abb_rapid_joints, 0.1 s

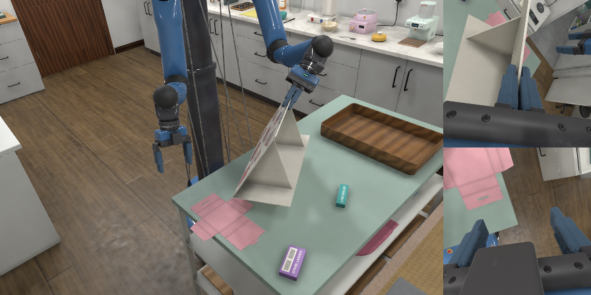R joints 33 8 108 0 -98 -33, 462 -459 195, 25 -16 -96, -2 -99 16, 94. L joints -15 28 89 45 -93 164, 588 -82 324, 9 -75 -65, -72 -50 48, 7. Torso joints 845. Base. Camera 1326 -812 897, -69 43 -58, 57 82 -8
T_ROB_R: MoveAbsJ [32.8,7.7,107.9,0.1,-98.5,-32.8], vmax, fine, tool0;
T_ROB_R: g_MoveTo 94.0;
T_ROB_L: MoveAbsJ [-15.2,28.4,88.9,44.6,-92.7,163.8], vmax, fine, tool0;
T_ROB_L: g_MoveTo 7.2;
Set_torso [845.0];
Set_base [0.0,0.0,0.0];

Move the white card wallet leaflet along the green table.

T_ROB_R: MoveAbsJ [32.9,7.6,107.9,0.1,-98.5,-32.9], vmax, fine, tool0;
T_ROB_L: MoveAbsJ [-15.2,28.4,89.1,44.8,-92.7,164.0], vmax, fine, tool0;
T_ROB_L: g_MoveTo 0.2;
Set_base [-5.6,-19.5,4.3];
